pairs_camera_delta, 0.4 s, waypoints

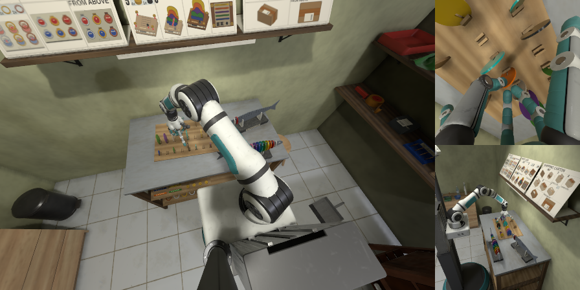R -264 -84 987, 0 51 86, -98 15 -10, 13, tips 0 -14 147, 113 -37 129, 9 12 147, -9 12 147, -112 -37 129. Base. Head -14 59. Camera 896, 0 -51 -86

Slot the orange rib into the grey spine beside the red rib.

position x=+0 y=+2 z=+3 rotation rx=+0.1 ry=-0.1 rz=+0.0 index index_x=+0 index_y=+0 index_z=+0 middle middle_x=+0 middle_y=+0 middle_z=+0 ring ring_x=-1 ring_y=+0 ring_z=+0 little little_x=+0 little_y=+0 little_z=+0 | base forward=+0 left=+0 turn_left=+0.0
